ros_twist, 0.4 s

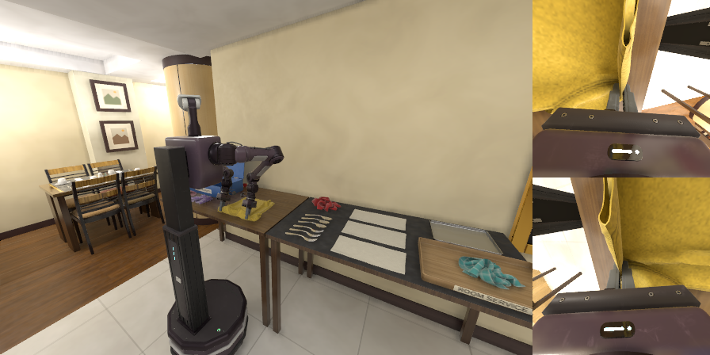R 313 -124 21, -37 0 -93, 93 1 -37, 3. L 310 128 23, -38 0 -93, -93 -1 38, 6. Base. Camera -664 -966 656, 80 55 -26, 56 -83 -3

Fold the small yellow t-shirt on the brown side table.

right_twist: {linear: {x: -0.001, y: -0.001, z: -0.001}, angular: {x: 0.00, y: 0.00, z: 0.00}}
right_gripper: {position: 0.025}
left_twist: {linear: {x: -0.001, y: 0.000, z: -0.001}, angular: {x: 0.00, y: 0.00, z: 0.00}}
left_gripper: {position: 0.025}
cmd_vel: {linear: {x: 0.000, y: 0.000}, angular: {z: 0.000}}
